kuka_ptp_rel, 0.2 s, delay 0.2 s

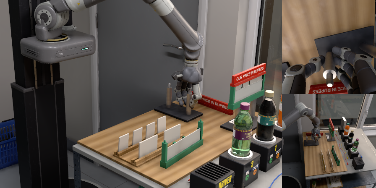R joints -27 58 23 87 -43 48 -117, 510 413 86, 0 0 -100, -98 22 0, 20, tips 0 -21 175, 30 17 177, 0 22 179, -30 15 177. Torso joints 880. Base. Camera 1774 -1084 865, -68 64 -36, 68 73 1

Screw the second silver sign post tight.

PTP_REL {A1 -3.07, A2 -0.68, A3 -4.37, A4 -0.07, A5 5.78, A6 -1.03, A7 19.46}
GRIP(5.1)
